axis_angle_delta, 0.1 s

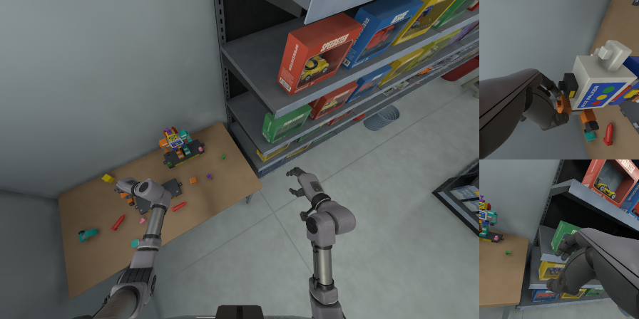R 404 -214 331, 31 29 -90, 94 7 34, 50, tips 15 15 124, 23 79 125, 5 79 125, -11 40 66, -27 37 60. L 381 549 212, -39 66 -64, -79 -60 -14, 12, tips 15 -28 124, 22 -65 126, 5 -45 63, -12 -43 56, -28 -39 51. Base. Head 0 66. Camera 219 0 980, 41 0 -91, 0 -100 0

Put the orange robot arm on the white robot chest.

right position: 0.0 0.0 0.0; gripper: 5.0; thumb: 0.0 0.0 0.0; index: 0.0 0.0 0.0; ring: 0.0 0.0 0.0; little: 0.0 0.0 0.0
left position: 0.0 -0.1 -0.5; rotation: -0.80 -0.09 -0.60 0.2; gripper: 0.0; thumb: 0.3 -1.4 -0.3; index: -0.1 1.4 -0.4; middle: 0.0 0.0 0.0; ring: 0.0 0.0 0.0; little: 0.0 0.0 0.0
base: 0.0 0.0 0.0
